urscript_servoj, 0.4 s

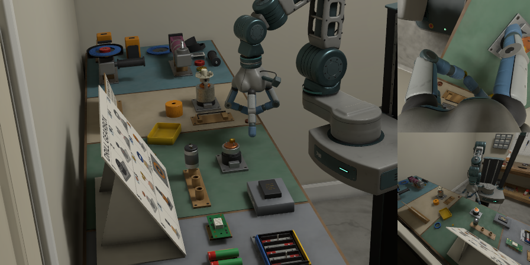R joints 91 -90 -14 135 0 59 31, 293 -171 81, 0 0 -100, 85 -53 0, 5, tips 0 -11 127, 109 0 150, 0 12 127, -109 0 150. Torso joints 589. Base. Camera 1201 1320 838, -40 -82 -41, -88 46 -6
servoj([1.5896, -1.5689, -0.2358, 2.3559, 0.0012, 1.0223, 0.5425])
rq_move(248)
set_thumb([0.000, -0.011, 0.127])
set_index([0.109, 0.000, 0.150])
set_middle([0.000, 0.012, 0.127])
set_ring([-0.109, 0.000, 0.150])
set_torso([0.589])
set_base([0.000, 0.000, 0.0000])

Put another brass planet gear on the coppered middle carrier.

servoj([1.4733, -1.5668, -0.1883, 2.2483, 0.0052, 1.0845, 0.3899])
rq_move(255)
set_thumb([0.000, -0.009, 0.126])
set_index([0.102, 0.000, 0.154])
set_middle([0.000, 0.009, 0.125])
set_ring([-0.105, 0.000, 0.152])
